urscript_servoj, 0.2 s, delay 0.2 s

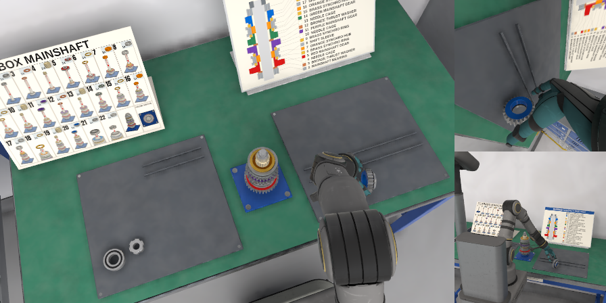R joints -6 26 -23 123 -68 29 44, 390 -219 54, -46 -57 -68, 89 -31 -34, 60, tips 13 -10 103, 13 88 104, 5 37 62. Torso joints 507. Base. Camera 151 165 983, 41 -9 -91, -31 -95 -5
servoj([-0.1002, 0.4487, -0.3960, 2.1459, -1.1830, 0.5048, 0.7727])
rq_move(67)
set_thumb([0.013, -0.010, 0.103])
set_index([0.013, 0.088, 0.104])
set_middle([0.005, 0.037, 0.062])
set_torso([0.507])
set_base([0.000, 0.000, 0.0000])

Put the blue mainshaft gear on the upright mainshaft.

servoj([-0.1971, 0.5046, -0.4341, 2.1612, -1.3298, 0.5716, 0.9114])
rq_move(66)
set_middle([0.005, 0.036, 0.062])
